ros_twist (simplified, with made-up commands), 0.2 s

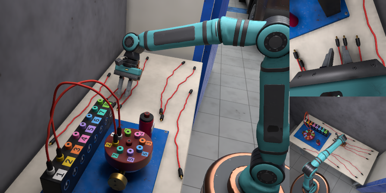R 744 -112 65, 12 45 -89, 96 -27 0, 27. Base. Camera 600 834 704, 4 -83 -56, -99 -10 7

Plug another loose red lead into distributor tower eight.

twist: {linear: {x: 0.000, y: -0.002, z: -0.013}, angular: {x: -0.01, y: 0.01, z: -0.01}}
gripper: {position: 0.027}
cmd_vel: {linear: {x: 0.000, y: 0.000}, angular: {z: 0.00}}
